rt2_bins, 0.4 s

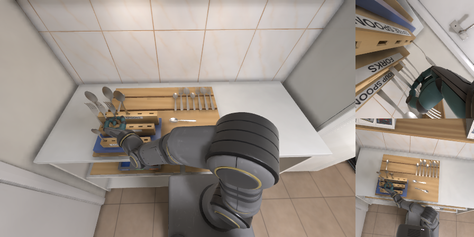R 357 388 163, 99 13 -1, -13 99 -2, 0, tips 15 30 90, 16 46 93, 6 37 55. Base. Head -2 53. Camera 13 157 595, 60 -2 -80, -3 -100 0

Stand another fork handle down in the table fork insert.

0 128 128 120 128 129 128 255 128 128 128 128 128 127 128 128 128 128 128 128 128 128
